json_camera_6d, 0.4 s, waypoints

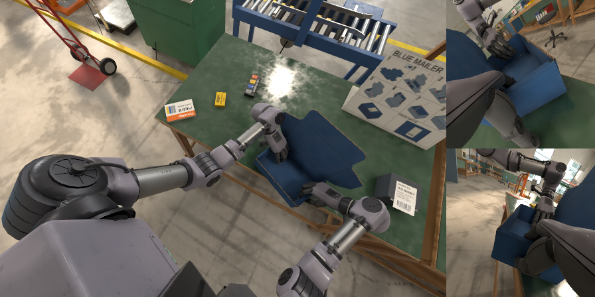R 332 205 709, -32 37 87, -55 -83 14, 4, tips 14 38 123, 21 56 125, 5 57 123, -12 61 121, -31 63 109. L 221 19 811, 4 39 92, -66 -68 32, 96, tips 16 8 123, 26 -106 124, 5 -106 125, -16 -106 122, -40 -102 103. Base. Camera 1597, 0 -36 -93
{"right": {"position": [0.332, 0.205, 0.709], "rotation": [-0.772, 0.430, -0.467, -0.546, -0.825, 0.143], "gripper": 0.004, "thumb": [0.014, 0.038, 0.123], "index": [0.021, 0.056, 0.125], "middle": [0.005, 0.057, 0.123], "ring": [-0.012, 0.061, 0.121], "little": [-0.031, 0.063, 0.109]}, "left": {"position": [0.221, 0.019, 0.811], "rotation": [-0.754, 0.617, -0.225, -0.655, -0.684, 0.320], "gripper": 0.096, "thumb": [0.016, 0.008, 0.123], "index": [0.026, -0.106, 0.124], "middle": [0.005, -0.106, 0.125], "ring": [-0.016, -0.106, 0.122], "little": [-0.040, -0.102, 0.103]}, "base": [0.000, 0.000, 0.000]}

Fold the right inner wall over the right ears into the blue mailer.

{"right": {"position": [0.331, 0.204, 0.713], "rotation": [-0.771, 0.434, -0.466, -0.548, -0.825, 0.139], "gripper": 0.000, "thumb": [0.019, 0.059, 0.114], "index": [0.020, 0.043, 0.120], "middle": [0.005, 0.053, 0.122], "ring": [-0.012, 0.059, 0.120], "little": [-0.031, 0.060, 0.109]}, "left": {"position": [0.216, 0.024, 0.822], "rotation": [-0.749, 0.617, -0.242, -0.663, -0.697, 0.274], "gripper": 0.084, "thumb": [0.016, 0.009, 0.123], "index": [0.026, -0.106, 0.124], "middle": [0.005, -0.097, 0.128], "ring": [-0.016, -0.106, 0.122], "little": [-0.039, -0.102, 0.103]}, "base": [0.000, 0.000, 0.000]}
